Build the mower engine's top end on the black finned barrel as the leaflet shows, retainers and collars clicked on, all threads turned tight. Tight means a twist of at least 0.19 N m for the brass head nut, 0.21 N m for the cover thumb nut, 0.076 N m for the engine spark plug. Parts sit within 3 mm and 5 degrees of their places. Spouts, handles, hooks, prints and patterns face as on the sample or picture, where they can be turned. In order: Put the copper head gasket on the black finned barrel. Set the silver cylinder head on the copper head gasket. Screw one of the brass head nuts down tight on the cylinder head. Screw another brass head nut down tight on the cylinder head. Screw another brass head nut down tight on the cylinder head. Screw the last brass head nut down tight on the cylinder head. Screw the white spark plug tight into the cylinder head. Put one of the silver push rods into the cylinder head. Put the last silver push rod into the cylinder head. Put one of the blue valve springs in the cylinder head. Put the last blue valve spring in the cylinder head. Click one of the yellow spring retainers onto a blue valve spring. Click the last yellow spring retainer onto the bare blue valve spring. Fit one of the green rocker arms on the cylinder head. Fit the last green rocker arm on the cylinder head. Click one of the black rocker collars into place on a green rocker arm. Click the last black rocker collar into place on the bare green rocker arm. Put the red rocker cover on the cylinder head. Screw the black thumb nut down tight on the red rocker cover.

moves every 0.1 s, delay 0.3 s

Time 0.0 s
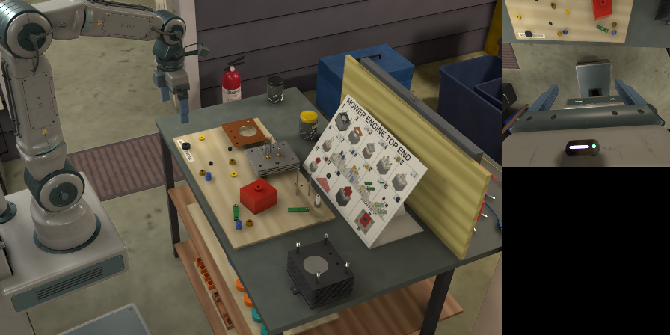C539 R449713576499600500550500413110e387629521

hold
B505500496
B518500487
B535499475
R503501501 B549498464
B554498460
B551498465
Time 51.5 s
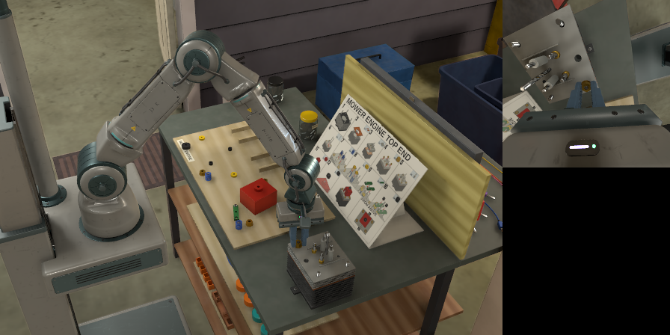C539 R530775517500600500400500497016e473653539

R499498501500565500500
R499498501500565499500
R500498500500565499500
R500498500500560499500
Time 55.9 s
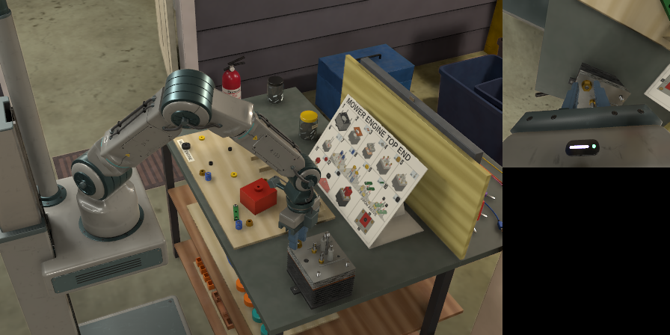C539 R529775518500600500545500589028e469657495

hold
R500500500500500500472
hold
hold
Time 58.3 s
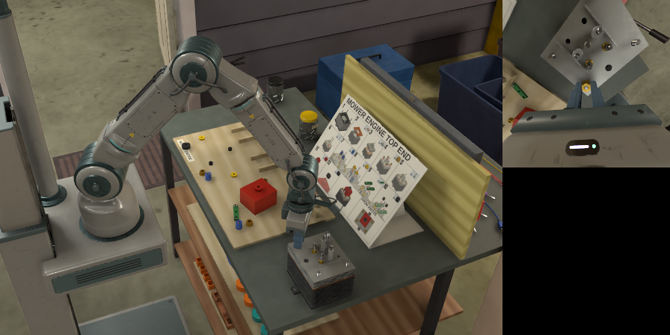C539 R530775518500600500461500408016e472651526

R497498501501565500500
R498498501501564500500
R498498501500564500500
R498498501500564500500
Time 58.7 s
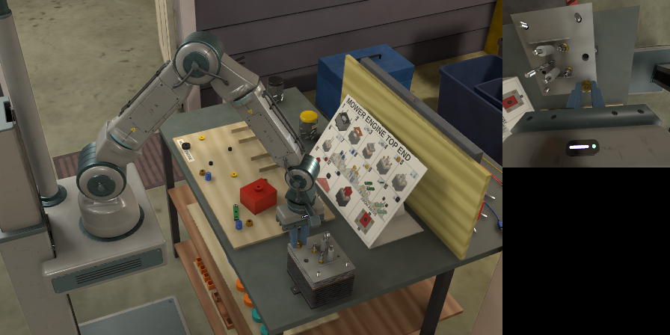C539 R530776517500600500404500473016e473652535

R499498501500564500500
R499498501500551500500
R499498501500527499500
hold
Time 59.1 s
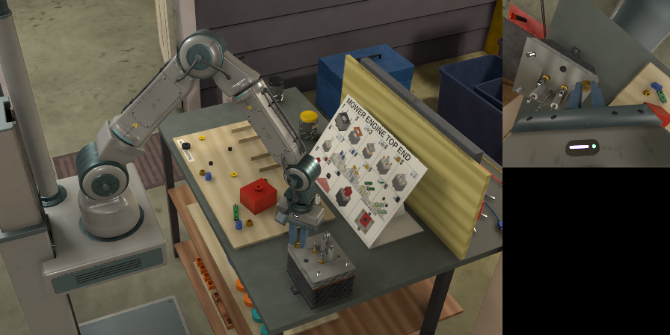C539 R529776517500600500419500558016e474655544

hold
R500497501500524500500
R500497501500545500500e501506514
R500497501500538500500
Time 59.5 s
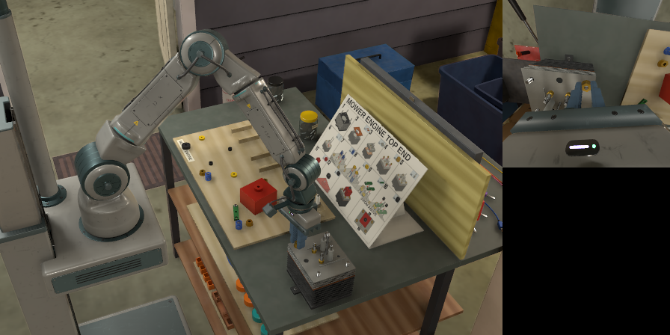C539 R529776518500600500444500583016e474657549

R500497500500516500500
hold
hold
R500497500500512499500
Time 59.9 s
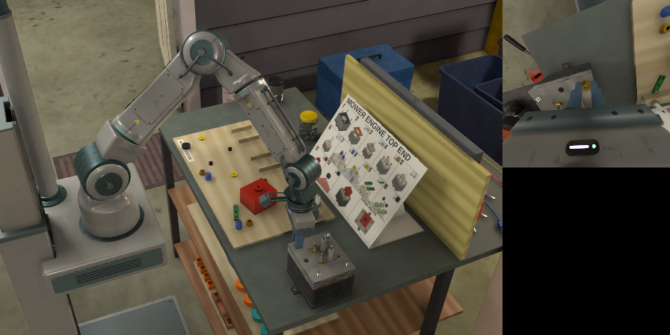C539 R529776518499600500483500599016e475658553

R500497500500521499500
R500497500500518499500
hold
R500497500500503500500
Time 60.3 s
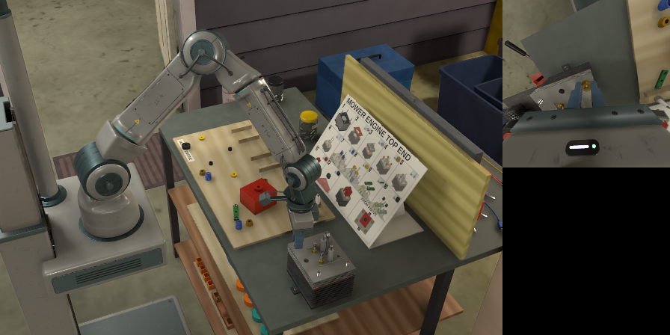C539 R529776518500600500496500600016e475659555

hold
hold
R500497500500502500510
R500497500500502500508
R499500500500501500500
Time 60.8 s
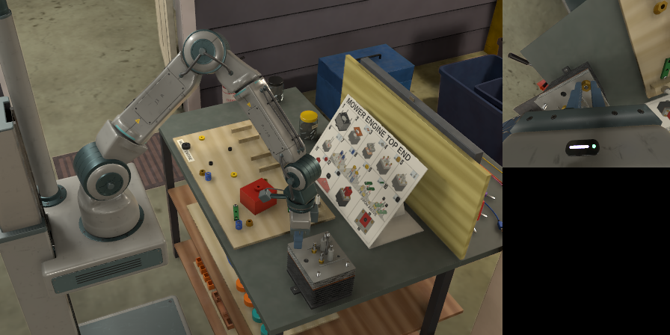C539 R529776518500600500503500600016e475659555

R499501500
hold
hold
hold
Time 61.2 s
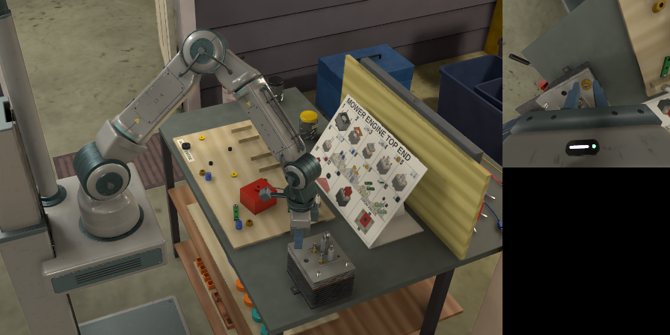C539 R529775518500600500504500600024e475659555

R500496500
R499492502500499500500
R497487513500495500500
R494486526500489500500
R493488536500476500500
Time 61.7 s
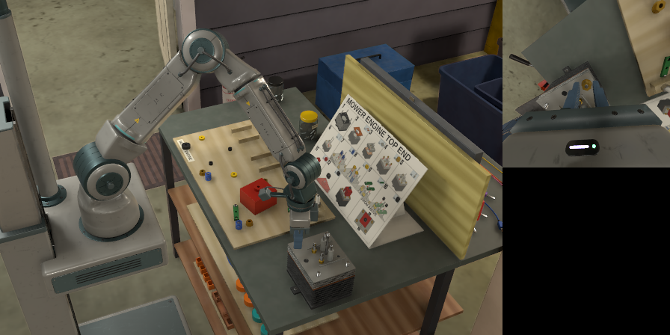C539 R529774518500600500504500600024e474659555

R492493540500463500500
R492497540500455501500
R492499539500454501510
R492500537500454501500
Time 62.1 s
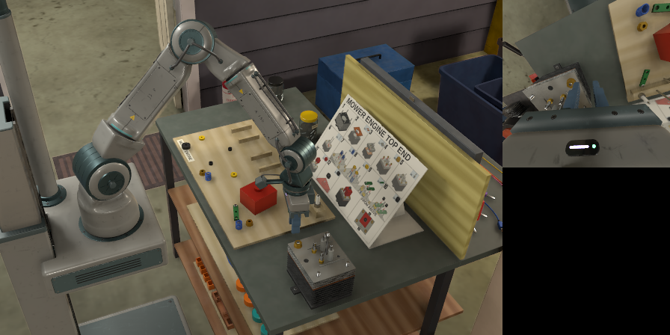C539 R527769528500600500481500598024e468655558

R492501535500453500500
R492501534500453500500
R493501534500453500500
R493502533500453501500
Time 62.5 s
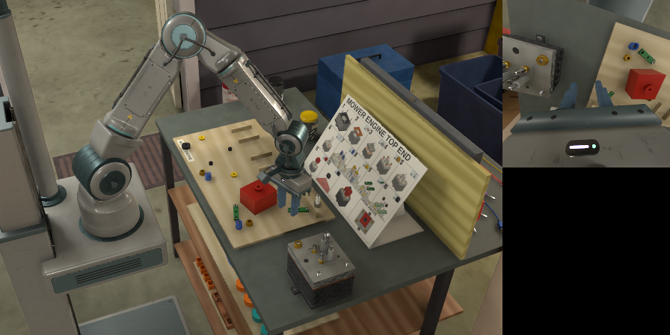C539 R523769544499600500426500567034e462650559

R493503532500453501500
R494503532501453500500
R494503532501454500500
R493504532500454500500
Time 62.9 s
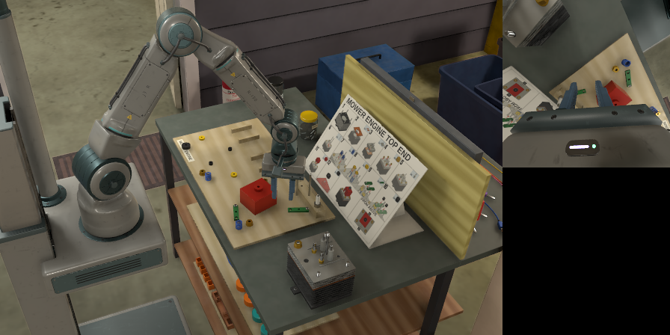C539 R520770557499600499400499507034e460648558

R493505532500453501500
R493506532500453501500
R493506532500453500500
R493507534500453500500
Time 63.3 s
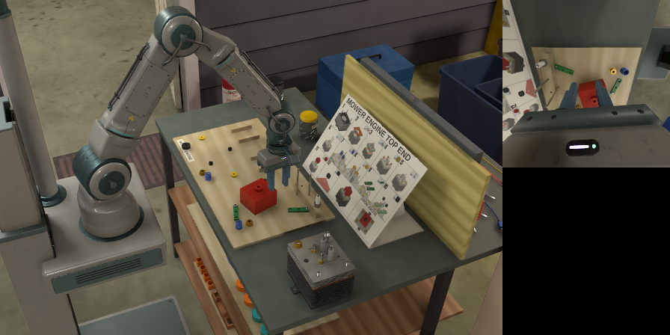C539 R518771570500600500416500445034e459648558

R493508534501453500500
R493510535501454500500
R492511536500454500500
R491514538500455500500
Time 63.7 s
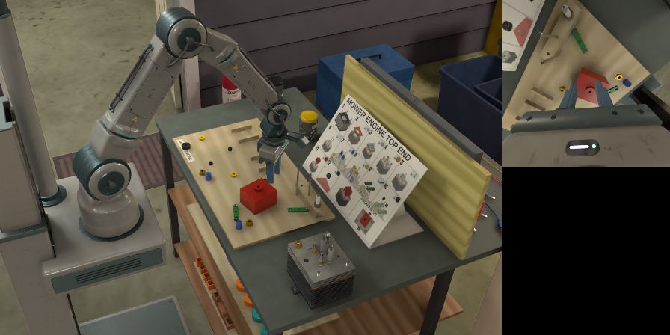C539 R515774583499600500467499405034e461650559

R492519538500458500500
R493525534500471500500
R494528529500486500500
R496523518
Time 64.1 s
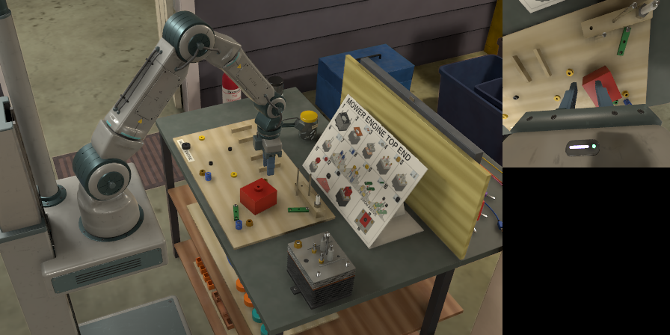C539 R512779598499600500530500405034e464654562

R498515507
hold
R500502500
hold
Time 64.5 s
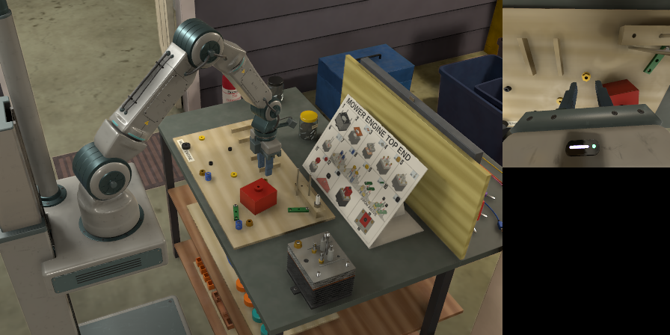C539 R509788607499600500548500412034e469661569

hold
R500508499500499500500
R500515499500498500500
R500520500
R501518500500499500500
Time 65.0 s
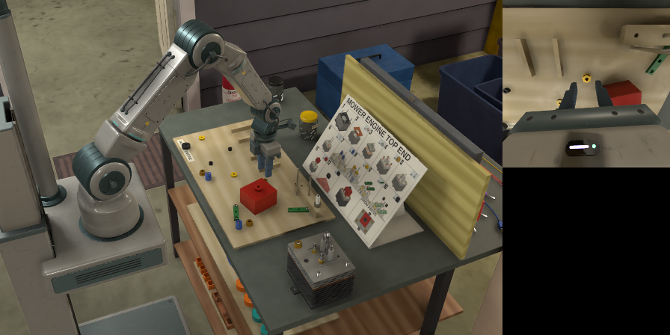C539 R509789608499600500548500412034e469662570

R500515500
R500510500
hold
R500501500
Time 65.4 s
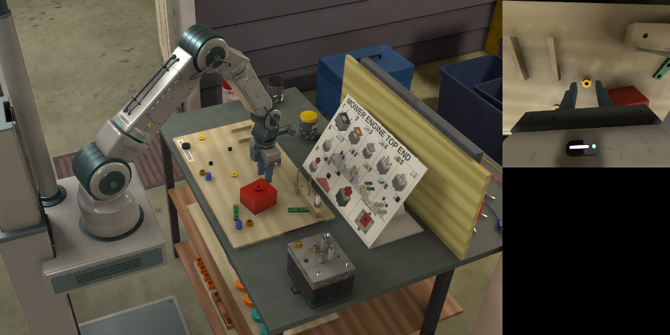C539 R510796607499600500549500413034e472667572

hold
hold
R500500500501500500466
hold
R500500499500500500500
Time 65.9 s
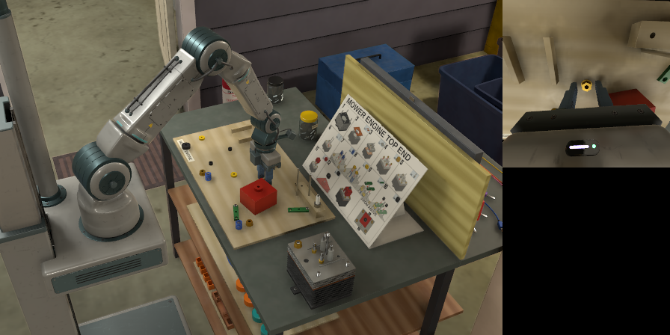C539 R510799607499600500550500413034e473668573

hold
hold
hold
R500496500
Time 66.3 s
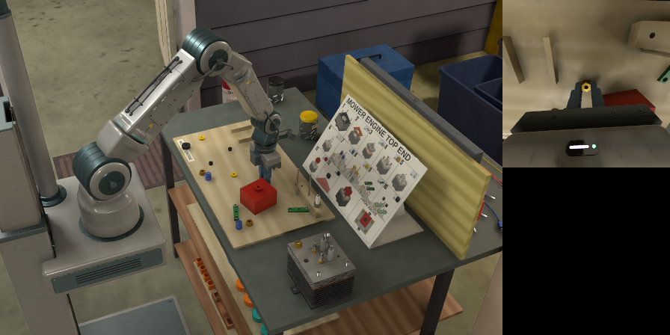C539 R510799607499600500550501413016e473668573

R500490500
R500478499500499500500
R502467496500497500500
R505454489500490500500
R508446482500482500500
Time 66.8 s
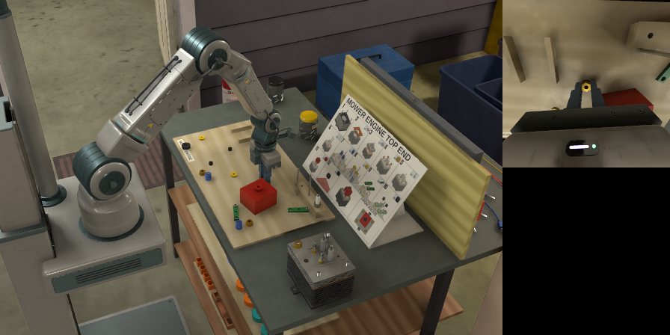C539 R510797607499600500550500413016e473667572

R512445474500476500500
R515449467500473500500
R518455461500471501500
R520460457499470500500
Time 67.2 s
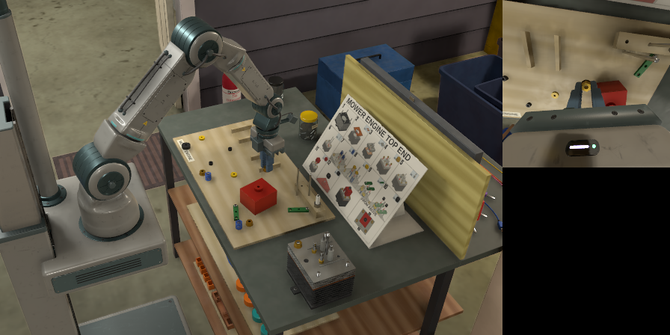C539 R511781604500600500561501420016e468657564

R522466454499469500500
R522470452500468500500
R523474450500468500500
R524478448500467500500
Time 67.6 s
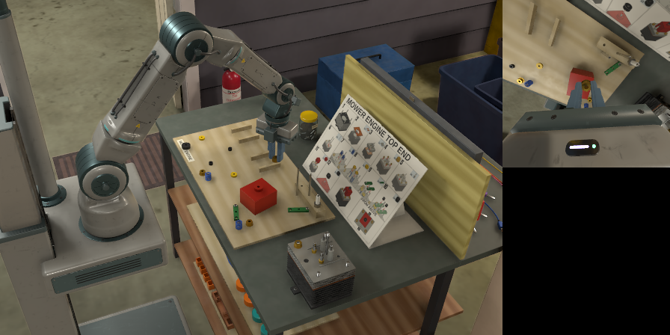C539 R518762589500600500587501450016e464648547

R525482448500467500500
R525486447500467500500
R525489446500467500500
R525492445499467500500
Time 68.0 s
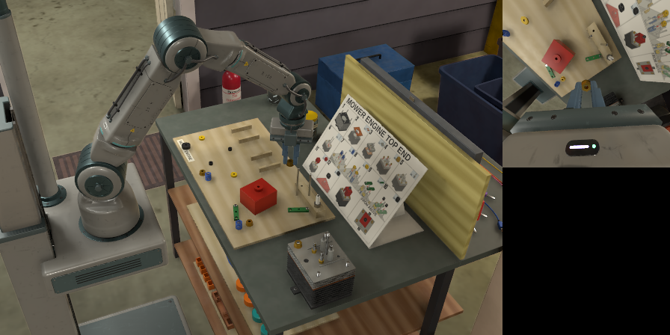C539 R527751569500600500600500492016e463645534

R525496445499467499500
R525500445500468499500
R525504444500469500500
R526508444500470500500
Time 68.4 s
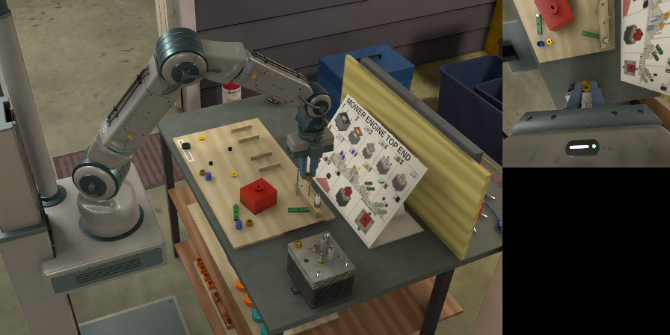C539 R537746548499600500593501537016e465646521

R526514445500471500500
R525520447500474499500
R523530450500479499500
R520538457500484500500
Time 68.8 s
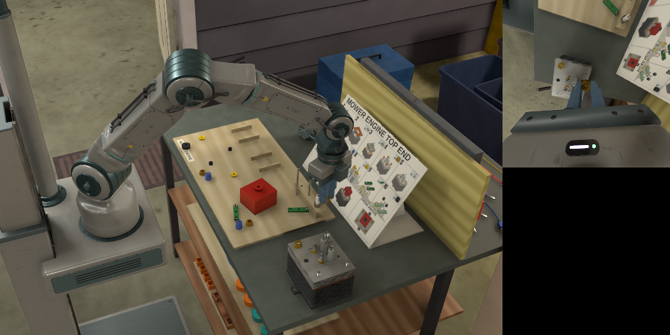C539 R548747526499600501569500573016e470652509

R514541470
R508537482499497499500
R503526493
R501514498
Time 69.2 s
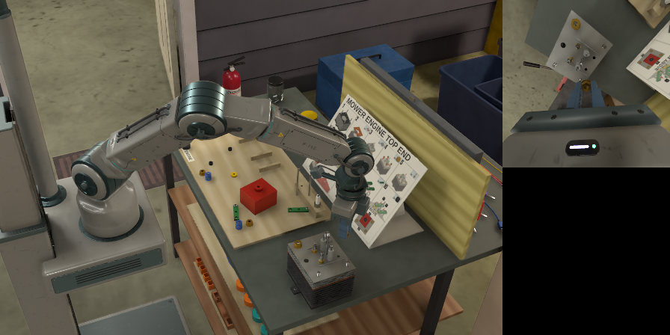C539 R557758506499600501544499590016e478664497

R501506500500500500500
hold
hold
hold
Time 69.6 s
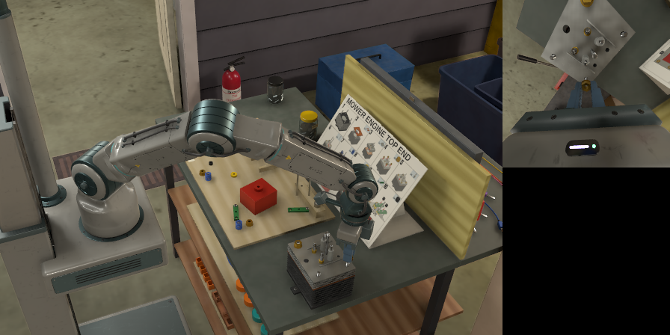C539 R560769501500600500541500591016e482670494

R499502501
R499505501
R499507501
R500507500
R500508500
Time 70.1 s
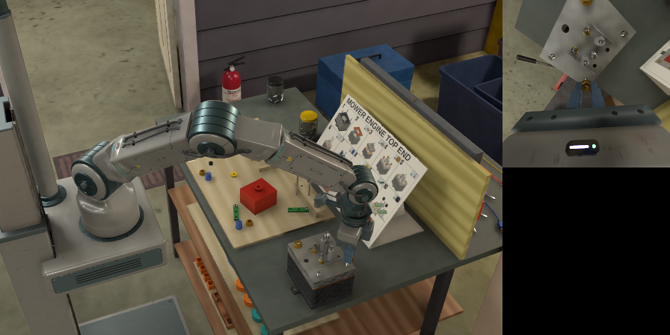C539 R560771501500600501541500591016e482671494

R500510500
R500511500
hold
hold
